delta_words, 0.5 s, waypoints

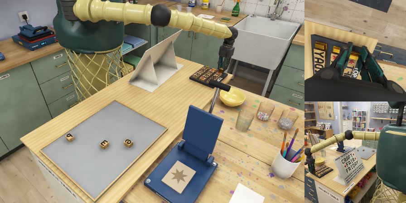R 480 713 1283, 0 100 0, 76 0 -65, 25. Base. Camera 770, 0 62 79, 100 0 0

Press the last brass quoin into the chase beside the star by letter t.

R left 6 down 5 near 2 tipnear 6 tipright 7 close 9
